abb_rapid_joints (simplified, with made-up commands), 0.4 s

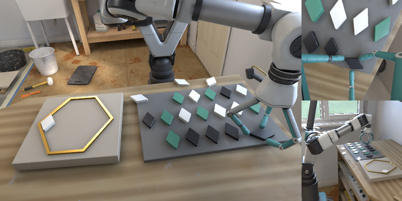R joints 126 -9 -106 71 117 -80 -7, 632 206 -3, 0 0 -100, 15 99 0, 49, tips 0 -31 168, 27 15 169, -27 15 168. Torso joints 173. Base. Camera 994 -83 458, -77 1 -63, 5 100 -5
MoveAbsJ [126.0,-9.4,-106.3,71.2,117.0,-79.5,-6.7], v10, fine, tool0;
g_MoveTo 48.6;
Set_thumb [0.0,-30.6,168.0];
Set_index [26.7,15.5,168.7];
Set_middle [-26.6,15.2,168.1];
Set_torso [173.4];
Set_base [0.0,0.0,0.0];

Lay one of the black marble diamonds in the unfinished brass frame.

MoveAbsJ [126.0,-9.4,-106.3,71.2,117.0,-79.5,-6.6], v10, fine, tool0;
g_MoveTo 38.9;
Set_thumb [0.0,-25.9,168.0];
Set_index [24.3,14.3,168.4];
Set_middle [-24.0,14.1,168.1];
Set_base [0.0,-0.1,0.0];
